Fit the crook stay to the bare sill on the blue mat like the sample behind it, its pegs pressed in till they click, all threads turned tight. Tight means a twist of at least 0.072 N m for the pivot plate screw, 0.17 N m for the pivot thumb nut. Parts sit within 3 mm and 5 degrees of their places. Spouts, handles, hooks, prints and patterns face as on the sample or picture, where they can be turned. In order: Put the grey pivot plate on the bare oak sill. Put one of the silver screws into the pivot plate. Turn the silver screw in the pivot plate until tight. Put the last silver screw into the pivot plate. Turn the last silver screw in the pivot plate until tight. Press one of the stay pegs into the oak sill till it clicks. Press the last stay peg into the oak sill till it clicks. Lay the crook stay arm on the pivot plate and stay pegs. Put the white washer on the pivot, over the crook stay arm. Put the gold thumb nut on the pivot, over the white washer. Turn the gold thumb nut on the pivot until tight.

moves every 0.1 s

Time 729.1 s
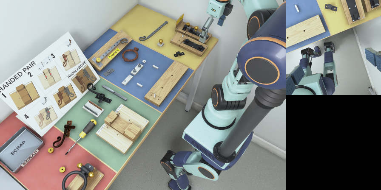C557 R576688461500600501567500574138e582606374

hold
B500497500
B501491500
B502484500
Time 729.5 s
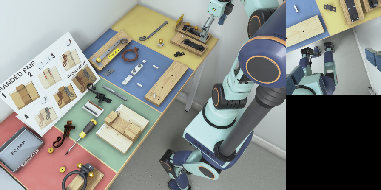C557 R577688463500600501567499574138e583606375

B502482500
B501486500
hold
hold
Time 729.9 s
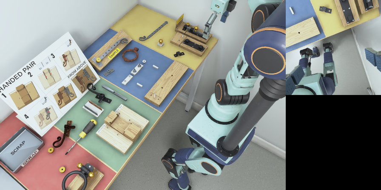C557 R581688467500600500567500574138e586606380

hold
hold
hold
hold
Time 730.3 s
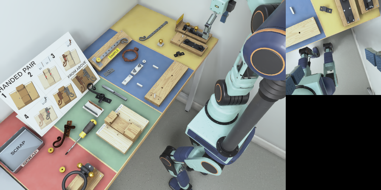C557 R580688467500600501567500574138e586606379

R495501500500498500460
R488503499500496500460
R477506498500493500460
R467509498500490500460
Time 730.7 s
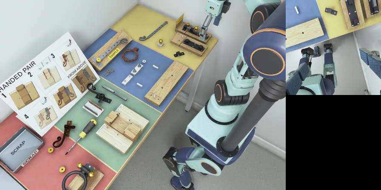C557 R573690466500600501561499579113e586606380

R457512498500486500460
R450513498500484500460
R448513497500483500460
R448513497500483501460
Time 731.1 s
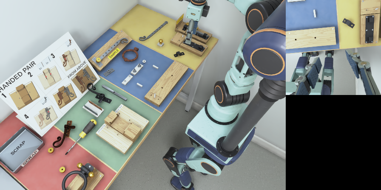C557 R552696465501600500540499591055e584606385

R448514497500483501467
R447514497500483501500
R447514497500483501500
R447513497500482501500
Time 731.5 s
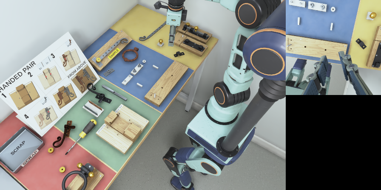C557 R529702464500600500516500599030e579607394

R447514497500482501500
R447514497500483500500
R449513497500484500500
R448514497500483501500
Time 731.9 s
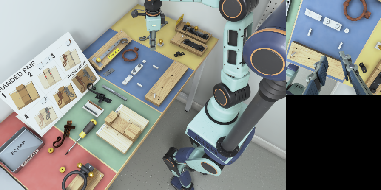C557 R506708463501600500490500599030e570610407

R448514497500483501500
R448514497501483501500
R448513497501483501500
R448513497500483501500
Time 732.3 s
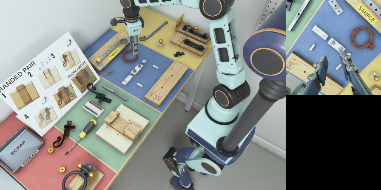C557 R483714462501600500465500594030e558618418

R448514497500482501500
R449516498500481501500
R455518498500480501500
R462520498500480501500
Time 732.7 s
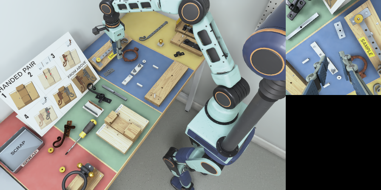C557 R462721461501600499440501580030e542630427

R469523498500487501500
R475526499
R482530500
R487532500
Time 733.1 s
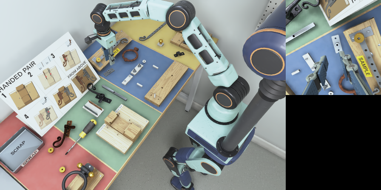C557 R453733460501600500434501575030e532640430

R492533499
R495531499
R498524500
R500516501
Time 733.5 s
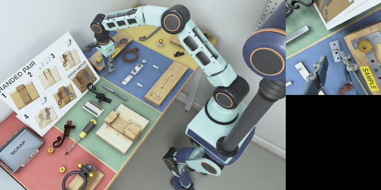C557 R451745460501600500434501575030e528646432

R500507500
R500502500
hold
hold
R499502502500500501492
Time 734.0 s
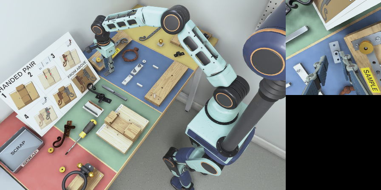C557 R450746460500600500434500575030e528646432

R497506503
R496510503
R496512503501499500500
R498512502
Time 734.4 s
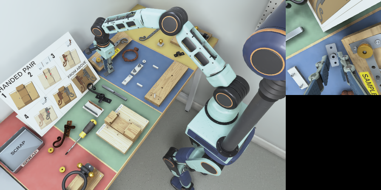C557 R449750462500600501433499574022e527649433

R500512500500500500500e499507505
R500510500
R500508501
hold
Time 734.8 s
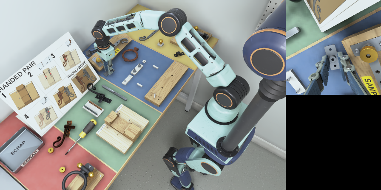C557 R449754462500600500433500575022e526651434

R500502499
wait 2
R500502499500500500490
R500502499500500500490
R500502499500500500490
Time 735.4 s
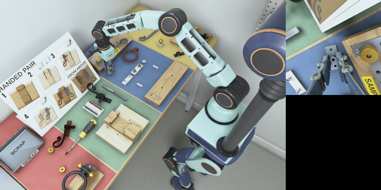C557 R449754461500600500433499575015e526651434

R500502500500500500492
R500502500500500500492
R500502500500500500492
R500499500
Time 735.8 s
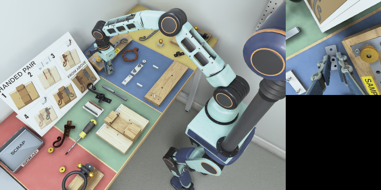C557 R449754461499600500433499575015e526651434

R500494500
R500484500
R501472499
R506463496
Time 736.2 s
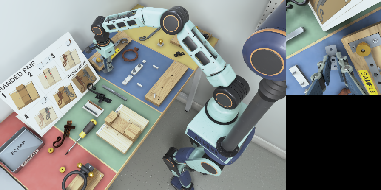C557 R449746461499600501433499575015e528648433

R512458491
R519460487500503499500
R524468483499510499500
R529479480499519499500
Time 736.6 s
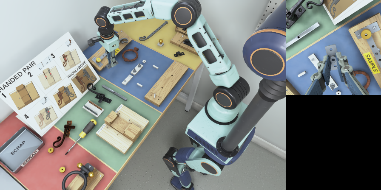C557 R458730455499600500441499581015e536635428

R534486477500529499500
R539492473500532499500
R541496471500529500500
R543499471499528500500
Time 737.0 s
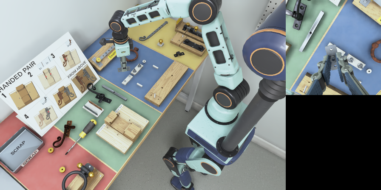C557 R475727443499600501482499598015e549621416

R542500471499526499500
R542500471499526499500
R542500470500526499500
R543499469500526499500
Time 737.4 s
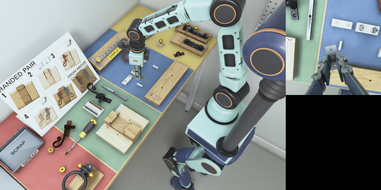C557 R493727430499600501522499598015e562612403

R542499470499525499500
R538502474499525499500
R531505478500524499500
R523512483500518499500
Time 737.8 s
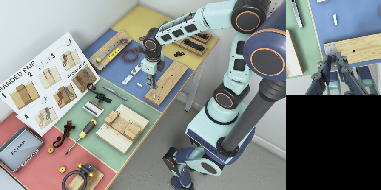C557 R508729419499600501555499583015e574607391

R516520489
R509523495
R504518498
R500510499
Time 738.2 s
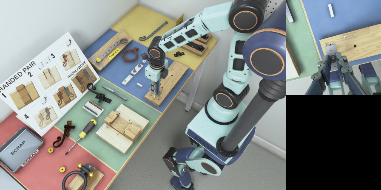C557 R512737417500600501558499582015e572608392

hold
hold
hold
R500504500499499500500
R499508500499498500500
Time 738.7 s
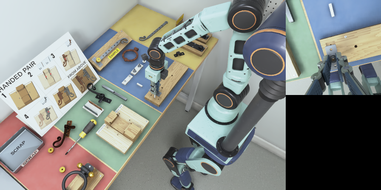C557 R512738416500600500557500582015e571608393

R499510500
R500510500
R500510500
R500512500
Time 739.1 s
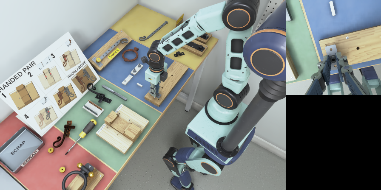C557 R512743416500600500556500583015e568609396

R500512500
R500510500
R500509500
R500508500
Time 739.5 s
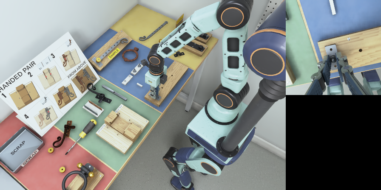C557 R512747416500600500556500583015e565610398

R500505500
hold
hold
R500500500500499500500
hold
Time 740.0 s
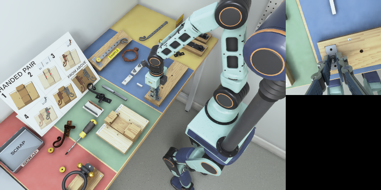C557 R512749416500600500556500583015e564610399

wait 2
R501500500
hold
R500501501
hold
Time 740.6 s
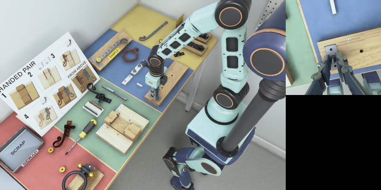C557 R512749416500600500556500583015e564610399

hold
R501500500
R501502500
R501503500
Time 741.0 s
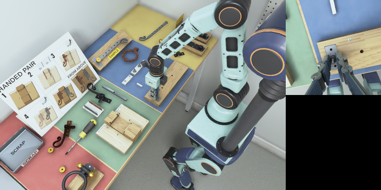C557 R512749416500600500556500583015e564610399

hold
hold
R500500501500500500511
R500499501
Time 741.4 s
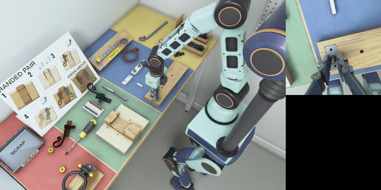C557 R512749417500600500556500583020e564610399

R500495500
R500489500
R500479500
R498473501500500500492
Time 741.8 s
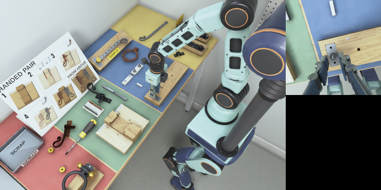C557 R512743417500600500556500583026e567609396

R493474504
R485479509
R475489517
R466497523500501499500
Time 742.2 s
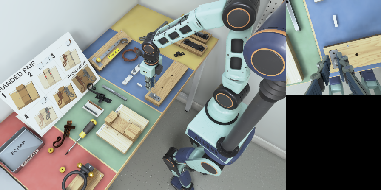C557 R504735422500600500556500583018e568609396

R460501527
R459501527500501500500
R458500528
R459501529501501501500
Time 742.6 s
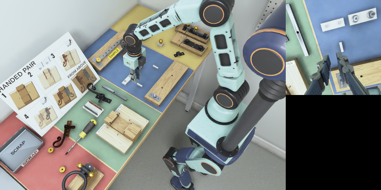C557 R486735434501600499557500582018e555615407

R463504525501501501500e475517523
R469508520
R479517514
R488523509
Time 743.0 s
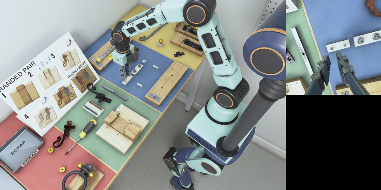C557 R475741442501600500558500582018e544623416

R495520503
R498514501
R500506500
hold
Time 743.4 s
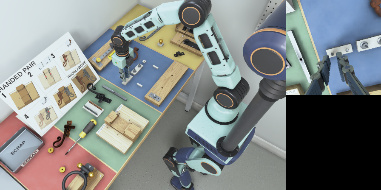C557 R474746443500600500558500582018e541625418

hold
R500503499
R500507498
R500511498
